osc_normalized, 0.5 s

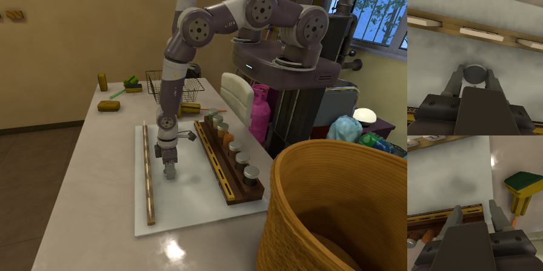R 382 -140 173, 0 0 -100, 0 -100 0, 59. L 463 174 23, 0 0 -100, 0 -100 0, 48. Base. Camera 512 809 582, -22 -81 -54, -97 24 3

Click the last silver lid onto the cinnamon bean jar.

[0.290, 0.284, -0.102, 0.000, 0.000, 0.000, -0.25, -0.116, -0.033, 0.363, 0.001, 0.004, 0.000, 0.20, 0.000, 0.000, 0.000]
